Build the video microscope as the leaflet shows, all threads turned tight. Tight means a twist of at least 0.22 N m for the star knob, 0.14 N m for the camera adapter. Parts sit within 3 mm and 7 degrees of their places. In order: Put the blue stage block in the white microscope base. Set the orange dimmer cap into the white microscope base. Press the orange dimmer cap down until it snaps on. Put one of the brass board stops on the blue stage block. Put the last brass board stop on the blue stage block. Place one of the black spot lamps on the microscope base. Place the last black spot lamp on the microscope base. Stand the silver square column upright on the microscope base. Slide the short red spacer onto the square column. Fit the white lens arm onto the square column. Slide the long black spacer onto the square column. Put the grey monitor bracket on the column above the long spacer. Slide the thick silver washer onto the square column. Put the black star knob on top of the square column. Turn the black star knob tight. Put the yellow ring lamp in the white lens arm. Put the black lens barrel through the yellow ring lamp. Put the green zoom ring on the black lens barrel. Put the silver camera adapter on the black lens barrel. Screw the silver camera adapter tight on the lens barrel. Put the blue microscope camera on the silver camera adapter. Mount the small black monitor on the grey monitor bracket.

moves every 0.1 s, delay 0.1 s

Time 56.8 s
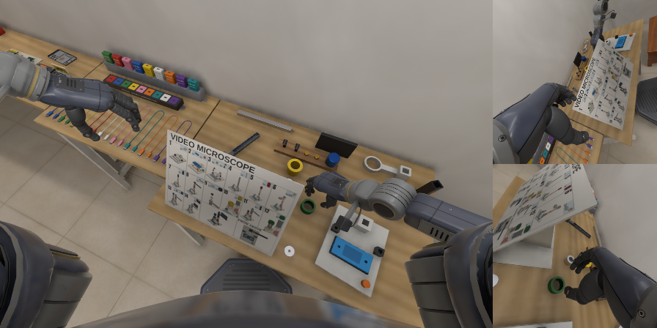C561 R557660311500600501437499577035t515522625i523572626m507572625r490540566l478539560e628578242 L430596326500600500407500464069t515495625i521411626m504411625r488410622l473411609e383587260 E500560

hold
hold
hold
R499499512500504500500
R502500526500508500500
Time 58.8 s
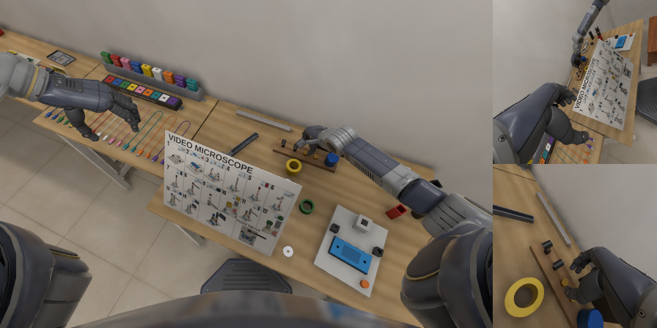C561 R561676369500600502489498599035t515522625i523572626m507572625r490540566l478539560e603605276 L429596325500600500407500464069t515495625i521411626m504411625r488410622l473411609e382587259 E500560

hold
hold
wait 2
R501498499
R502498499
hold
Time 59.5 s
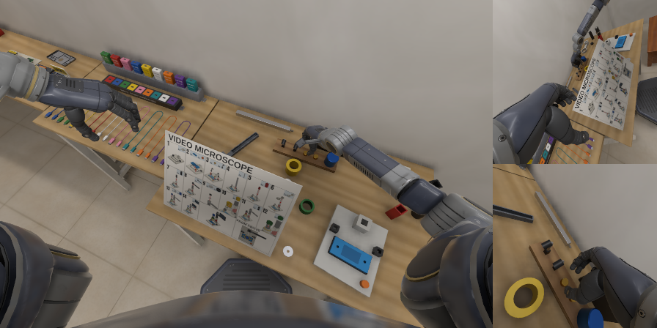C561 R561676369500600502489498599035t515522625i523572626m507572625r490540566l478539560e603605276 L429596326500600500407500464069t515495625i521411626m504411625r488410622l473411609e382587259 E500560

hold
R500499499
hold
R500502499
R500508499501499499500
R500515499
R501519499
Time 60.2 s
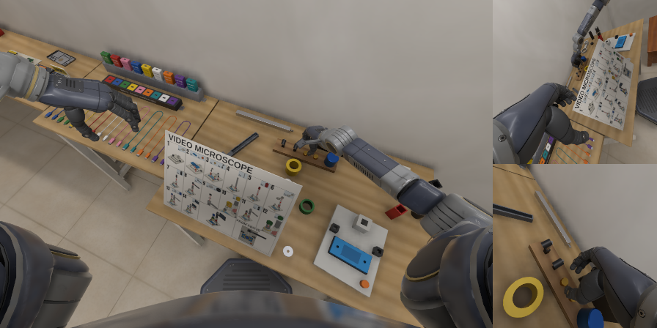C561 R561678369501600503489497599035t515522625i523572626m507572625r490540566l478539560e603606276 L429596326500600500407500464069t515495625i521411626m504411625r488410622l473411609e382587259 E500560

R500518499t500506500i500494500m500495500
R500514500
R500509500t500506500i500494500m500495500
Rt500505500i500495500m500495500
R501501498t500503499i500499500m500499500
